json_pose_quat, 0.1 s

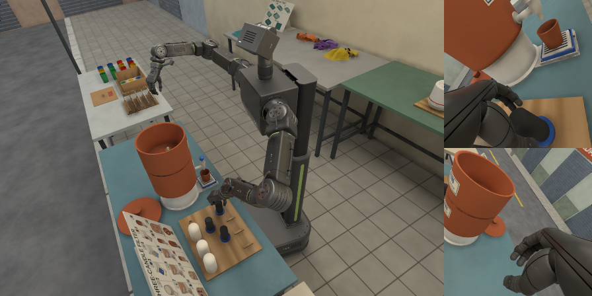R 520 -359 1185, 0 0 -100, 71 71 0, 22, tips 13 22 105, 20 57 105, 5 56 105, -8 34 56, -18 33 50. L 372 170 799, 0 0 -100, -79 62 0, 50, tips 13 -8 104, 20 -70 105, 5 -70 105, -8 -34 56, -18 -33 50. Base. Camera 456 964 1858, -13 -74 -66, -96 27 -11
{"right": {"position": [0.520, -0.359, 1.185], "rotation": [0.002, -0.382, -0.924, 0.002], "gripper": 0.022, "thumb": [0.013, 0.022, 0.105], "index": [0.020, 0.057, 0.105], "middle": [0.005, 0.056, 0.105], "ring": [-0.008, 0.034, 0.056], "little": [-0.018, 0.033, 0.050]}, "left": {"position": [0.372, 0.170, 0.799], "rotation": [0.000, 0.438, -0.899, -0.002], "gripper": 0.050, "thumb": [0.013, -0.008, 0.104], "index": [0.020, -0.070, 0.105], "middle": [0.005, -0.070, 0.105], "ring": [-0.008, -0.034, 0.056], "little": [-0.018, -0.033, 0.050]}, "base": [0.000, 0.000, 0.000]}

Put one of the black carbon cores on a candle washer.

{"right": {"thumb": [0.013, 0.021, 0.104], "ring": [-0.008, 0.034, 0.055], "little": [-0.018, 0.033, 0.049]}, "left": {"rotation": [0.000, 0.437, -0.899, -0.002], "gripper": 0.048, "thumb": [0.013, -0.011, 0.104], "index": [0.020, -0.068, 0.105], "middle": [0.005, -0.068, 0.105], "ring": [-0.008, -0.034, 0.055]}}
